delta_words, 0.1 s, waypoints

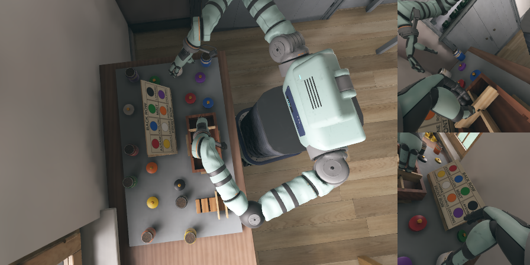R -65 938 398, 0 100 0, -81 0 -58, 81, tips 13 -10 103, 18 89 104, 3 90 105. L 15 998 163, 0 100 0, 12 0 -99, 12, tips 13 -27 104, 17 -52 105, 3 -52 106. Base. Camera 1105, 0 99 14, 100 0 0

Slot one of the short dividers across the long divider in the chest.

R right 0 cw 1 L right 5 away 1 tipaway 0 close 6t500495500i500504500m500506500 B500500500
